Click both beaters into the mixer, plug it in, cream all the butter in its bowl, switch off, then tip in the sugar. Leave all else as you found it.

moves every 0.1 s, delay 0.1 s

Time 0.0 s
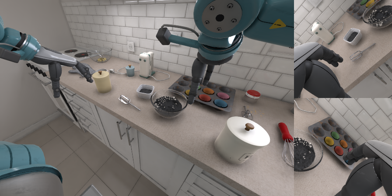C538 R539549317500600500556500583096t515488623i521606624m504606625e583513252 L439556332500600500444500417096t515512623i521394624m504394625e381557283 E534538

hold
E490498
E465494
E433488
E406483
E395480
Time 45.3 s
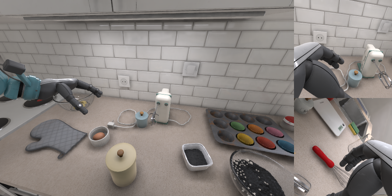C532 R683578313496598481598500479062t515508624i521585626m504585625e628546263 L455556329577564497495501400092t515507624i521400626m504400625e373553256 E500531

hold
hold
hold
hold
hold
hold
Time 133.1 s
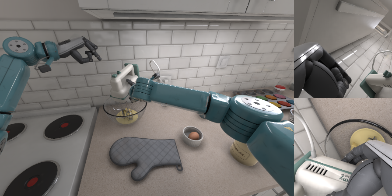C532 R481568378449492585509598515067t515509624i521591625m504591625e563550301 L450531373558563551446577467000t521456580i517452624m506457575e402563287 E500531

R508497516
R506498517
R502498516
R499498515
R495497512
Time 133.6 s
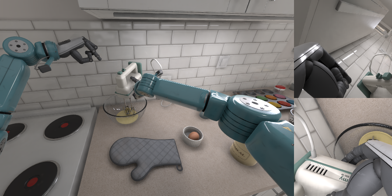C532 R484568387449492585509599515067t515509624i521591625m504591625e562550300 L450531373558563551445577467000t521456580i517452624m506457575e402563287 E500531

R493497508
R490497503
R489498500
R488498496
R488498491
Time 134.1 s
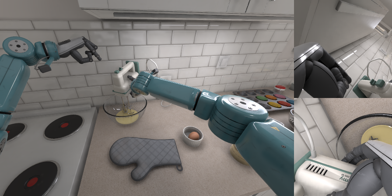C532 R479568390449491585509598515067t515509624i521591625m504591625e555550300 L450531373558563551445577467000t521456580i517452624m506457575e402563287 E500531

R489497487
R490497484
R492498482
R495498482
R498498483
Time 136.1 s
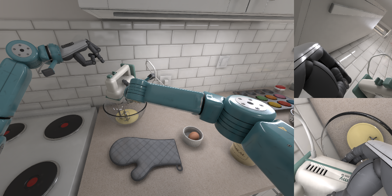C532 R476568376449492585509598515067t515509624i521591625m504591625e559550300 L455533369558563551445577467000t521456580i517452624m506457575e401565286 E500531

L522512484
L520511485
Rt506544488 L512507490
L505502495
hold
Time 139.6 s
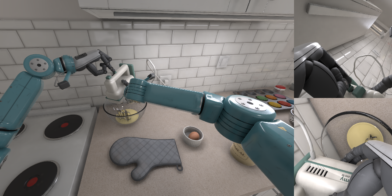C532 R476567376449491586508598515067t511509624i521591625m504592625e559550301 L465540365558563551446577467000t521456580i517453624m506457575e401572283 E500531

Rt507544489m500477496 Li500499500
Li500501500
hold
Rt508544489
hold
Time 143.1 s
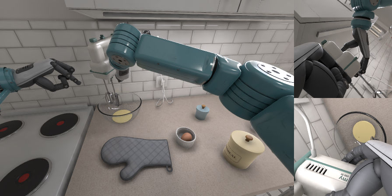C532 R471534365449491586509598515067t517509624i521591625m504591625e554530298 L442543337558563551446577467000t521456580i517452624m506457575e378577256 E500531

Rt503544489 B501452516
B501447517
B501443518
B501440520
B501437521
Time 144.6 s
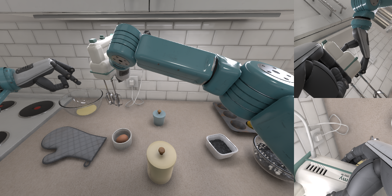C532 R471534365449491586508598515067t515509624i521591625m504591625e553530297 L442543337558563551446577467000t521456580i517452624m506457575e376577257 E500531

B501440520
B501443519
B501448517
B501453515
B501457514
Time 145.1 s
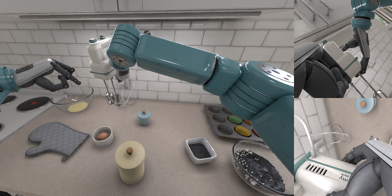C532 R471534365449491586508598515067t515509624i521591625m504591625e553530297 L442543337558563551446577467000t521456580i517452624m506457575e377577256 E500531

B501462512
B500468510
B500474508
B500480507
B500487505
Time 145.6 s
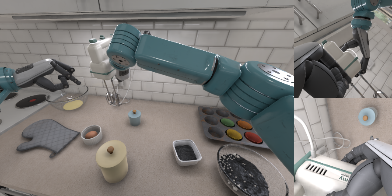C532 R471534365449491586508598515067t515509624i521591625m504591625e554530298 L442543337558563551446577467000t521456580i517452624m506457575e378577256 E500531

B500493502
hold
hold
R508506498493501505500
R517513497486502509500
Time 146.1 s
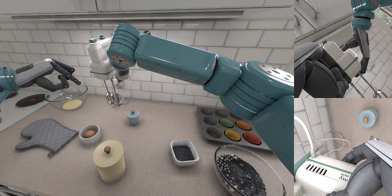C532 R471534364449492586508599514067t515509624i521591625m504591625e556530298 L442543337558563551446577467000t521456580i517452625m506457575e379577256 E500531

R523517497483503511500
R522517497482503511500
R520516497482502511500
R520516497483502511500
R522516498483503511500
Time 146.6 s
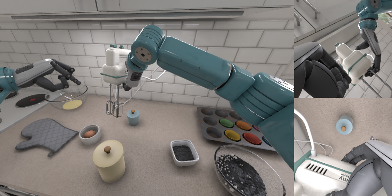C532 R482545363453511587489598481067t516509624i521591625m504591625e565536299 L442543337558563551446577467000t521456580i517452625m506457575e379577256 E500531

R522516498483503511500
R521516497483503511500
R520517497482502511500
R521516497482502511500t501544489m501479497
R521516498483503511500
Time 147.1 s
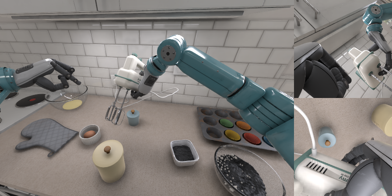C532 R494555362453531583469582452067t518508624i521591625m504590625e575545300 L442543337558563551446577467000t521456580i517452624m506457575e379577256 E500531

R521516498483503511500
R521517498483503511500
R522517498483503511500t499544488m500479496
R522517497483502511500
R522516498483502511500
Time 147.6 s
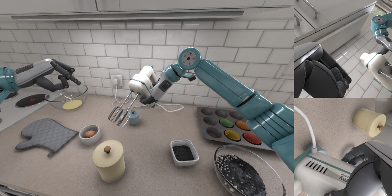C532 R505566361450547572452554431067t518508624i522591625m505590625e582555298 L442543337558563551446577467000t521456580i517452624m506457575e379577256 E500531

R521516498483503511500
R521516498483503511500
R521517498483502510500
R522517498483502510500
R520518497483503510500e507511495
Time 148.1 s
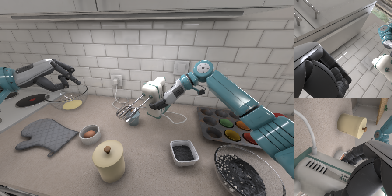C532 R516577360442558557442519421067t518508624i522590625m505590625e587563295 L442543337558563551446577467000t521456580i517452624m506457575e379577256 E500531

R515520495487502508500e507512494
R510521493492501505500t498546488i498465495m500481496e507514493
R504522490497501503500e509516493
R500521489
R499519490
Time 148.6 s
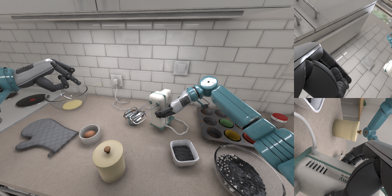C532 R522589357437561548438498421067t518507624i522589625m505589626e591571292 L442543337558563551446577467000t521456580i517452624m506457575e379577256 E500531

R500516493
R500514497
R500513499
R500510500
R499509501499500499500
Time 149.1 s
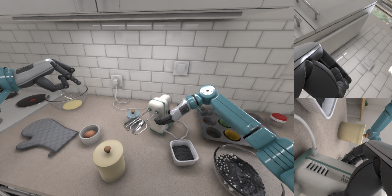C532 R521596355437560549438499421067t514507624i521589625m505590625e593576289 L442543337558563551446577467000t521456580i517452624m506457575e379577256 E500531

hold
hold
R499503500
R500500499
R500499499
hold
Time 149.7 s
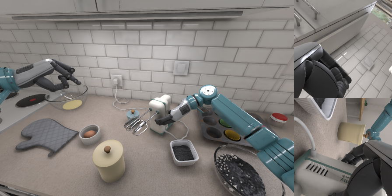C532 R522596354437561549438499422067t514507624i521589625m505590625e593576289 L442543337558563551446577467000t521456580i517452624m506457575e379577256 E500531

hold
hold
R499499500t504546488i499466495e504491502
Re508484503
Re509481503
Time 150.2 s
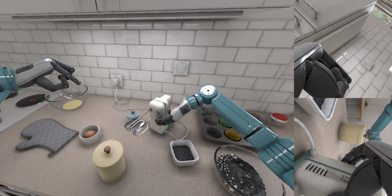C532 R522596354438561548438499421067t514507624i521589626m505589625e594575289 L442543337558563551446577467000t521456580i517452625m506457575e379577256 E500531

R500499499e509481503
Re507480503
Re505480503
Re506476503
Re506467504
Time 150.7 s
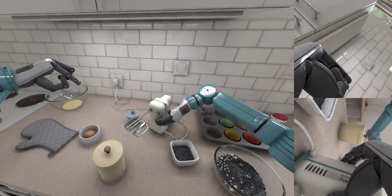C532 R522596354438561548438499421067t515507624i522589626m506589625e598568289 L442543337558563551446577467000t521456580i517452624m506457575e379577256 E500531

Re503479503
Re502488502
hold
hold
hold
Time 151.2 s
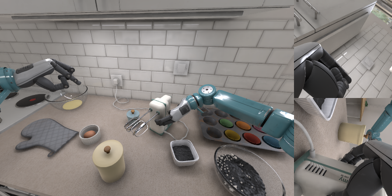C532 R522596354438561548438499421067t515507624i522589626m506589625e600559290 L442543337558563551446577467000t521456580i517452625m506457575e379577256 E500531

R502500500501500503500t504547488i498467495m499481496
R504501499501500505500
R506502499501500505500
R506503500501500505500e503515495
R505503500501501506500
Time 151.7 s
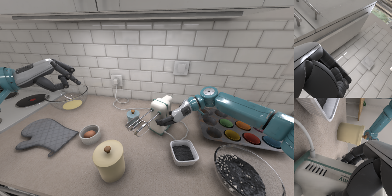C532 R523596353435557549439497421067t515507624i522589626m505589625e601562289 L442543337558563551446577467000t521456580i517452625m506457575e379577256 E500531

R505504499501501506500
R505503500
Rt508546488
hold
hold
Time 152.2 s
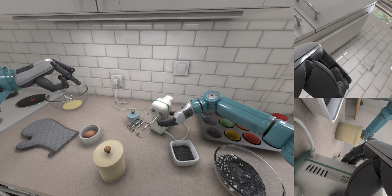C532 R524597353431552550439495421067t513507624i522589626m505590625e602566288 L442543337558563551446577467000t521456580i517452624m506457575e379577256 E500531

hold
R503503501t507538493i498473497m499484497
Rt503515499i499490500m500494499
Rt500499500i500501500m500501500
hold
Rt501498500i500501500m500501500
Rt501498500i500501500m500501500
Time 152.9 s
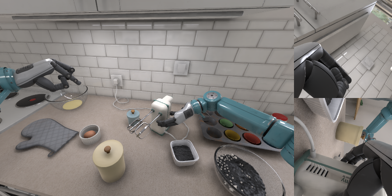C532 R524597353431552550439495421072t512505624i522592625m505593625e602567287 L442543337558563551446577467000t521456580i517452624m506457575e379577256 E500531

R501502500t501495499i500504500m500504500
Rt501489500i499511500m499510500
Rt502488500i499512499m499512500
Rt502493501i499506500m499507500
Ri500499500m500501500
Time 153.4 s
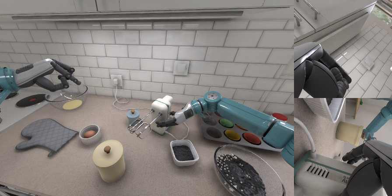C532 R524598353431552551438494422095t514494624i521604625m504604625e602567287 L442543337558563551446577467000t521456580i517452625m506457575e379577256 E500531

Rt501501501i500497501m500496500
Rt500502500i500496500m500495500
R503499498
R506498495i500498500e506504495
R511495492e509506493
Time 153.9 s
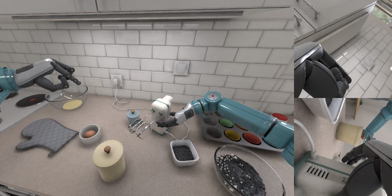C532 R525597353431552550438494422089t515495625i521599625m504600625e603567287 L442543337558563551446577467000t521456580i517452624m506457575e379577256 E500531

R514492489
R519488486
R523485483
R526481481
R526479481
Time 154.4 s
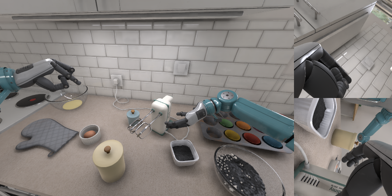C532 R535592346431552551438494422089t515495624i521599626m504600625e611567280 L442543337558563551446577467000t521456580i517452624m506457575e379577256 E500531

R517486488
R506494496
R500499500
hold
hold
hold
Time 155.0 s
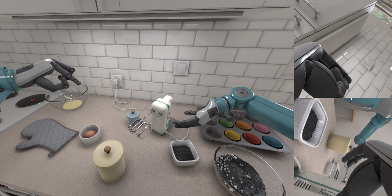C532 R541587341431552550438494422089t515495624i521599626m504600625e618564275 L442543337558563551446577467000t521456580i517452625m506457575e379577256 E500531

R500501501
R500502501
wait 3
Rt500499500i500501499
Rt500492498i500509496m500504498
Rt500482493i500520490m500515494
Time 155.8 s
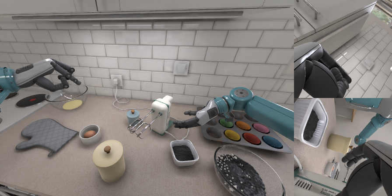C532 R541587342431552550438494422089t515495624i521599625m504600625e617565275 L442543337558563551446577467000t521456580i517452624m506457575e379577256 E500531

Rt500474487i500526485m500521490
Rt501476484i500522485m500526485
Rt499485488
Rt500494493
hold
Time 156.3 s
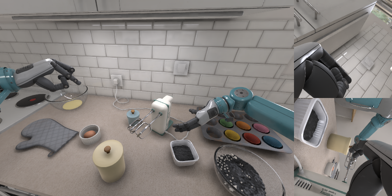C532 R541587342431552550438494422096t516465609i521628608m504627611e617565275 L442543337558563551446577467000t521456580i517452625m506457575e379577256 E500531

Rm500501499
R499500498495502497500t500501501i500500501m500499501
R499501493487506492500t500507505i500496503m500497502
R498502489480509489500t500504504i500496504m500495504e502484502
R498503487478510488500t500504504i500498502m500499501
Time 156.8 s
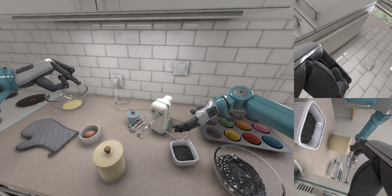C532 R541588340436560548435491425096t515466608i521629608m504629609e618563275 L442543337558563551446577467000t521456580i517452624m506457575e379577256 E500531

R497503488478510487500t500508505i500494503m500496501
R497504488477510487500t500501501i500496503m500497503
R497504488477510487500t500501501i500496504m500496504
R498504489477510487500t500499500
R498504489477510487500t500505504i500496504m500495504e490486511
